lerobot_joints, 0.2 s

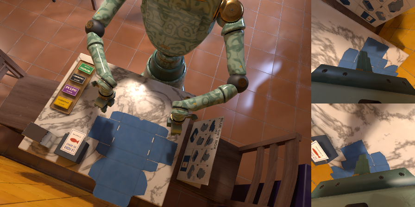R joints 69 18 -74 68 74 -90 -10, 620 -134 836, 31 -5 -95, -95 8 -32, 0. L joints 67 37 -75 85 80 -94 6, 567 247 832, 24 11 -96, 91 33 27, 0. Torso joints 328. Base. Camera 893 204 1857, -39 -10 -92, -43 90 8
{"right_j1.pos": 69.1, "right_j2.pos": 18.4, "right_j3.pos": -73.9, "right_j4.pos": 67.6, "right_j5.pos": 73.8, "right_j6.pos": -89.8, "right_j7.pos": -9.6, "right_grip.pos": 0, "left_j1.pos": 66.8, "left_j2.pos": 37.5, "left_j3.pos": -75.4, "left_j4.pos": 84.8, "left_j5.pos": 79.8, "left_j6.pos": -93.6, "left_j7.pos": 6.2, "left_grip.pos": 0, "t1.pos": 327.5, "forward.pos": 0.0, "left.pos": 0.0, "turn_left.pos": 0.0}

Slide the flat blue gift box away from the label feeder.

{"right_j1.pos": 66.3, "right_j2.pos": 17.5, "right_j3.pos": -74.7, "right_j4.pos": 65.0, "right_j5.pos": 70.8, "right_j6.pos": -85.7, "right_j7.pos": -11.2, "right_grip.pos": 0, "left_j1.pos": 63.9, "left_j2.pos": 35.7, "left_j3.pos": -75.9, "left_j4.pos": 81.0, "left_j5.pos": 75.6, "left_j6.pos": -88.8, "left_j7.pos": 3.4, "left_grip.pos": 0, "t1.pos": 327.3, "forward.pos": 0.0, "left.pos": 0.0, "turn_left.pos": 0.0}
